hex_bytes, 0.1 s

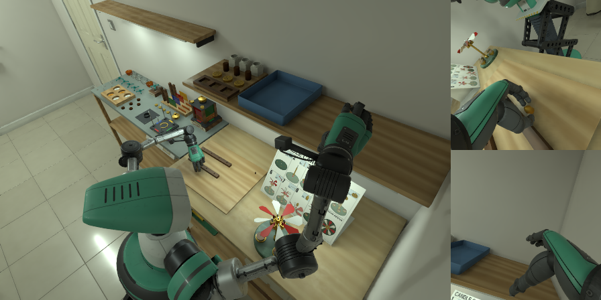R 226 422 482, 18 64 75, 58 -68 45, 96, tips 15 -12 123, 21 106 124, 4 106 125, -13 107 122, -28 104 102. L -266 1103 1000, 0 100 0, -36 0 93, 25, tips 15 -27 124, 23 -67 126, 6 -67 125, -10 -40 66, -22 -39 60. Base. Camera 1133, -6 70 71, 100 9 0

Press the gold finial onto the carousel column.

800800800800800800000800800800800800800800800800800800800800800800800800800800800800D4C8007F3800800811800800816800800800800800800800800800800
